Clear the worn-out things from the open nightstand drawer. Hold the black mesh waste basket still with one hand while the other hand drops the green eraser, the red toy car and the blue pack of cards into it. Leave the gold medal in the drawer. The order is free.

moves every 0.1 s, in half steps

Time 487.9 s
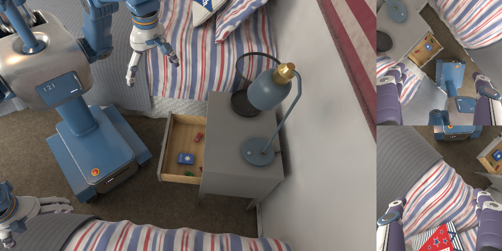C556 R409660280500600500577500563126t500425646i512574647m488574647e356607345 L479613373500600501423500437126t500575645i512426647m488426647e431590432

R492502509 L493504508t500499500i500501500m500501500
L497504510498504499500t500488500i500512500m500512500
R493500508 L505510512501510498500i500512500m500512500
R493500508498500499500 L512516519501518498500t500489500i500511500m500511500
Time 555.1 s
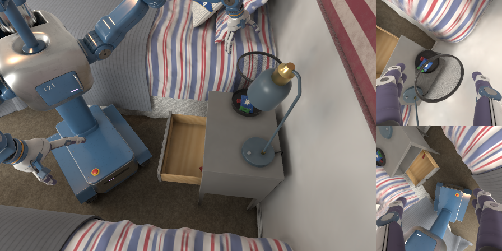C556 R413657324527591531440541431126t500425645i512573647m488574647e343586370 L563651467537591517583459538126t500575645i512426647m488426647e465611489

hold
hold
hold
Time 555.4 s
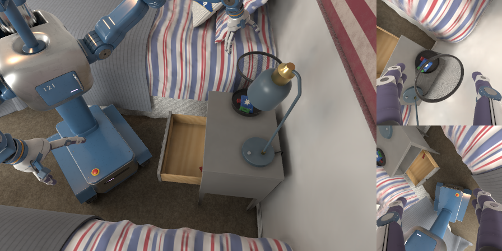C556 R413657324527591531440541431126t500425645i512573647m488574647e343586370 L563651467537591517583459538126t500575645i512426647m488426647e465611489

hold
hold
hold
hold
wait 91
done
